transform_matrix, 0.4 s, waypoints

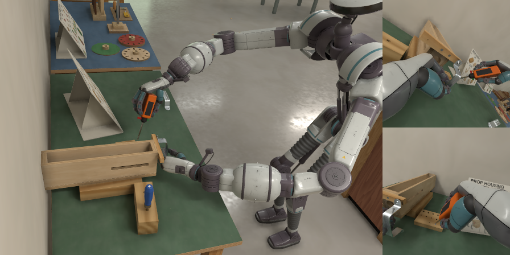R 931 -50 982, 26 40 -88, 96 3 29, 36, tips 20 29 153, 29 84 155, 5 86 154. L 869 129 898, 5 -96 -26, -100 -5 0, 2, tips 21 -45 153, 29 -67 154, 6 -67 155. Base. Camera 1193 1219 1888, -29 -75 -60, -96 26 13
right matrix: -0.143 0.956 0.257 0.931 0.916 0.030 0.399 -0.050 0.374 0.293 -0.880 0.982; gripper: 0.036; thumb: 0.020 0.029 0.153; index: 0.029 0.084 0.155; middle: 0.005 0.086 0.154
left matrix: 0.016 -0.999 0.050 0.869 -0.258 -0.052 -0.965 0.129 0.966 0.003 -0.258 0.898; gripper: 0.002; thumb: 0.021 -0.045 0.153; index: 0.029 -0.067 0.154; middle: 0.006 -0.067 0.155
base: 0.000 0.000 0.000

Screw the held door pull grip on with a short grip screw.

right matrix: -0.138 0.956 0.260 0.940 0.920 0.027 0.391 -0.050 0.367 0.293 -0.883 0.973; gripper: 0.021; thumb: 0.024 0.068 0.140; index: 0.029 0.059 0.146; middle: 0.007 0.074 0.150
left matrix: 0.016 -0.999 0.050 0.869 -0.257 -0.052 -0.965 0.129 0.966 0.003 -0.258 0.898; gripper: 0.000; thumb: 0.024 -0.068 0.144; index: 0.029 -0.052 0.148; middle: 0.006 -0.059 0.150
